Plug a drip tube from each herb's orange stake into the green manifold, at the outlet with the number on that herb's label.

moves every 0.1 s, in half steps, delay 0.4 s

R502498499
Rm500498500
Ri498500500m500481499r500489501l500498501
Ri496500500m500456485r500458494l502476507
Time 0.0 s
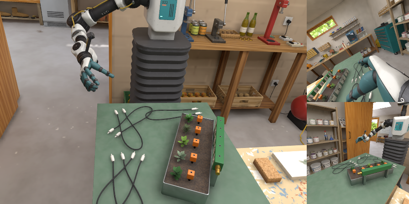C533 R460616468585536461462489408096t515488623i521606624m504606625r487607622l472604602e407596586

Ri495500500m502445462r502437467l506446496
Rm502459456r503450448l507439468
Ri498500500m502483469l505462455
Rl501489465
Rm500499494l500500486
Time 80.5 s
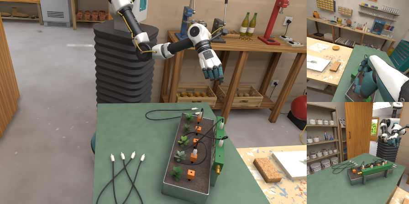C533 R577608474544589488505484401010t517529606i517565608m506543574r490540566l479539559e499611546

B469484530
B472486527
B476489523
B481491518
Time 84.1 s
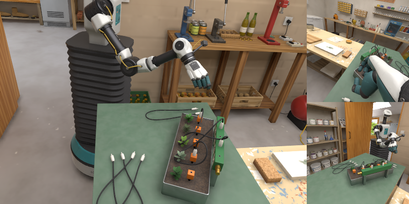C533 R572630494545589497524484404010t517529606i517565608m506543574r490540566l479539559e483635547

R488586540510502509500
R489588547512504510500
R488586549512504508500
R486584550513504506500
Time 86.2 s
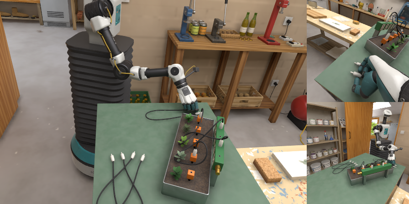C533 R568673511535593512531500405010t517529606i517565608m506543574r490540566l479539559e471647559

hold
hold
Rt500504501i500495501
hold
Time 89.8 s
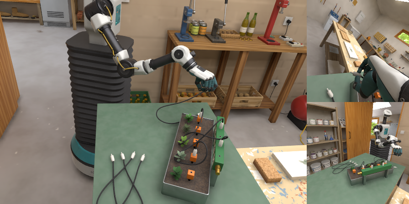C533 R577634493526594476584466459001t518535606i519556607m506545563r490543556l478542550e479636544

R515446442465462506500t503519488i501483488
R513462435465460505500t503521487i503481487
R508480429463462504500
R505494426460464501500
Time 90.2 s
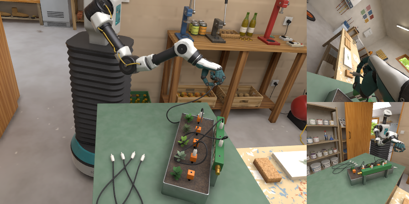C533 R581619481530586459594465495001t518535606i520556607m506545562r490543556l478542550e484624534

R500504427456468500500
R499506433455474497500
R496506441453478497500
R497508447449482498500t502517490i503484490m500500499
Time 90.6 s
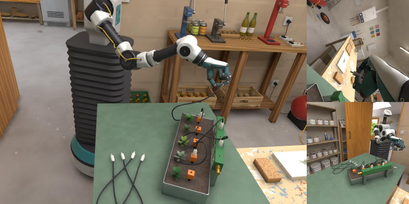C533 R584614467540575448592471528001t518535606i519556607m506545563r490543556l478542550e484615526

R494518448449484498500t501512493i502488493m500500498r500501499
R493532452449488498500t501509495i501492495
R492546462459492499500
R492556477471496500500m500500501
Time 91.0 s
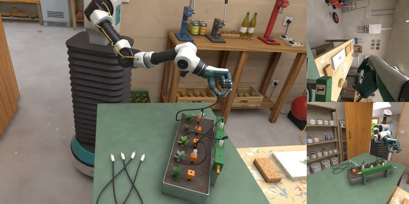C533 R584616453550556434585483550001t518535606i519556607m506545563r490543556l478542550e482612521

R495548490484498499500
R494538498
R495518503498500501500
hold
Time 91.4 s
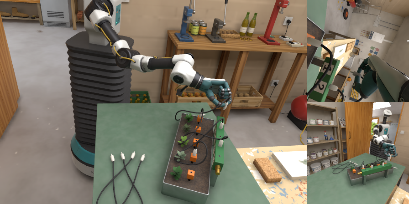C533 R583624444555535424581498558001t518535606i519556607m506545561r490544555l478542550e480613520

hold
hold
hold
hold
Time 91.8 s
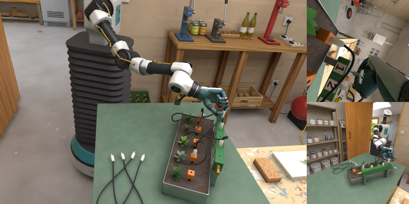C533 R583630443555533423581500558001t519535606i519556607m506545562r490544555l478542550e479614521

R498502506499500498500
R498510506
R496514505499500498500
R497510503
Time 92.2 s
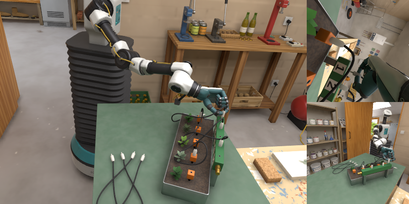C533 R583630443555533423581500558001t519535606i519556607m506545562r490544555l478542550e479614521

R497508503501500498500
R497506503503500497500
R496510505504500495500
R497512503504500493500t501511494i502489494r500499501
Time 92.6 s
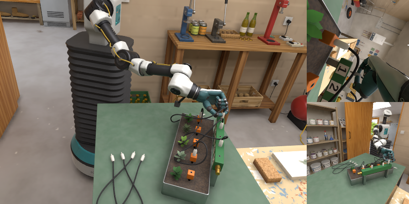C533 R583633443555531423581499558001t519535606i519556607m506545562r490544555l478542550e479615521

Rt502513493i503487492
Rt503515491i504485490
Rt503517490i504483489
Rt503519488i504481487
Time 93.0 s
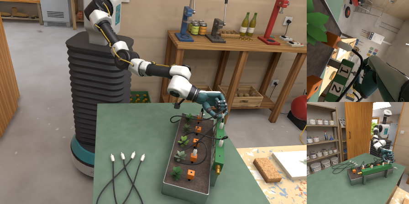C533 R583634443557531423581495558001t517535605i518557607m506545562r490544555l478542550e479615521

Rt504520488
hold
R494508505503500497500i504481487
R493512502508500488500
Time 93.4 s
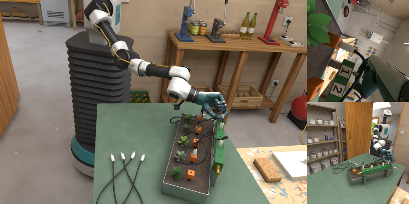C533 R583634443557531424581494558001t517535605i519556607m506545562r490543556l478542550e479614520

R493518502510500488500
R499522504509498496500
R502526507
R501528511499500498500
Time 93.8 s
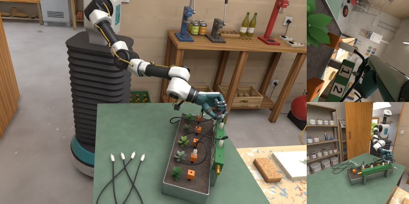C533 R583634443558530424581490558001t517535605i519556607m506545562r490543556l478542550e478615520

R497530512498500493500
R494524507503500490500
R493520504506500493500t505521487i505478485
R497520503504500501500
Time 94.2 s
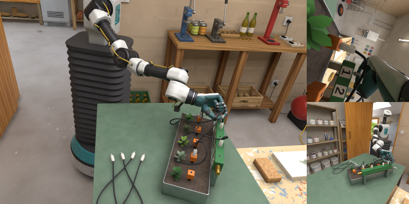C533 R583635443559531425580486558000t516536605i519557607m506545562r490543556l478542550e478613519

R499520504502500507500
hold
hold
hold
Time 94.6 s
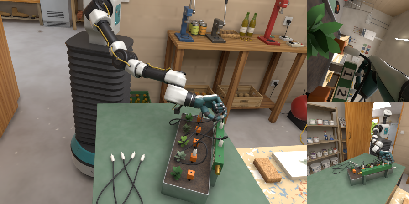C533 R583636443560528425580480557000t514536605i518557608m506545562r490543556l478542550e477614519

R496510505495498509500
R498502506491498516500
R498496506489498518500
R496494505490500514500
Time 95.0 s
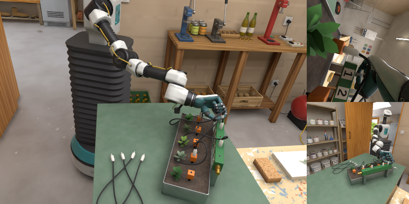C533 R583636443560530425580482557000t514536605i519557608m506545562r490543556l478542550e478614519

R497494503
R497494503
R497494503498500501500
hold
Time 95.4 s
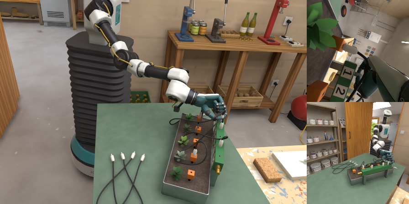C533 R583636443557531424581493558000t516536606i519556608m506545562r490543556l478542550e478615520

hold
hold
R497498503t502512494i503488494
Rt499500500i500499500
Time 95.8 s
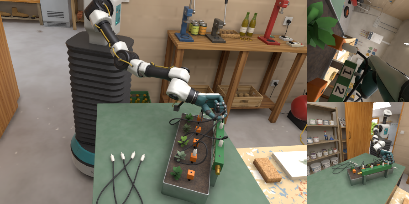C533 R583636443557531424581495558000t516535606i519556608m506545562r490543556l478542550e478615520

Rt500498500i500502500
Rt500496501i500504500
R497498503t500493500i499508499m500499503r500499502l500499501
Rt501492500i499508499m500498507r500498504l501498505
Rt501497500i499505500m500498507r500499503l500498504
Rt501501500i500501500m500499507r500499506l501498506
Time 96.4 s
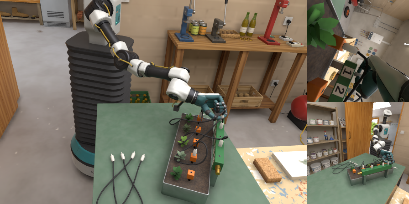C533 R583636443557530424581495558003t516534606i518558608m506545562r490543556l478542550e478615521

Rm500500505
Ri500499500r500499505l501500504
Rm500501502r500500502l500500502
Rr500500502
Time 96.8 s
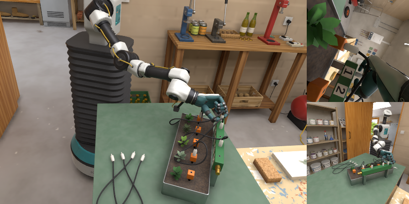C533 R583636443557531424581495558013t517527606i517566608m506543569r490541560l478540554e478615521

Rm500500501l500500501
hold
hold
R491494510
R487492515
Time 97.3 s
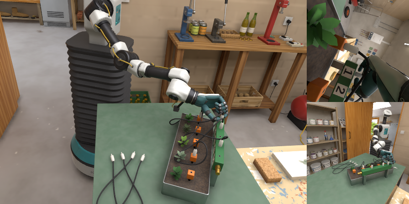C533 R583636443557531424581495558011t517529606i517565608m506544574r490540566l478539559e478615521

R481490524
R479484529
R480472534504500501500
R487458538510502501500
R495452546522506502500
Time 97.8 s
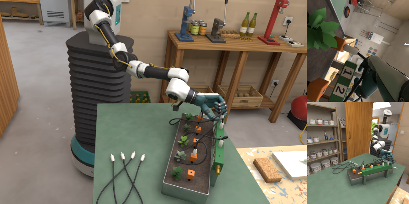C533 R582636444557531424581495558010t517529606i517565608m506543574r490540566l478539560e476618521

R502454557534510506500
R508462560546518507500
R509470561552524507500
R508478560553530505500
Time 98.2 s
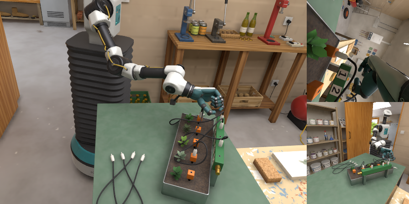C533 R578630451556535425582493557010t517529606i517565608m506543574r490540566l478539560e469624521

R508480560553534503500
R504488564552536500500
R504494566549538497500
R501508569547542497500
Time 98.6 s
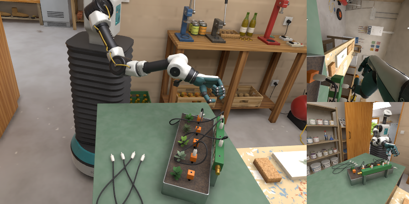C533 R580625463545560433589481542010t517529606i517565608m506543574r490540566l478539560e475624526

R500520573543544494500
R495536574542546491500
R492552573540548491500
R488560563540548491500
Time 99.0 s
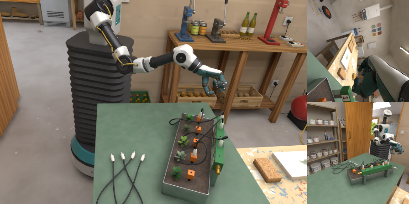C533 R580625476530580449595471509010t517529606i517565608m506543574r490540566l478539560e482626534

R486560556541546489500
R483556543541544487500
R483552530543544487500
R482548520543544487500
